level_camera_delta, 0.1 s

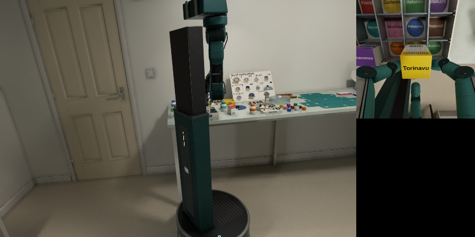R 185 417 1563, 0 100 0, 87 0 -49, 51, tips 0 -35 153, 32 18 153, -25 15 151. Base. Camera 1396, -3 31 95, 100 9 0

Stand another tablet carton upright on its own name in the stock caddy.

R500522500500500500481t500512497i487492496m507496498 B500500500
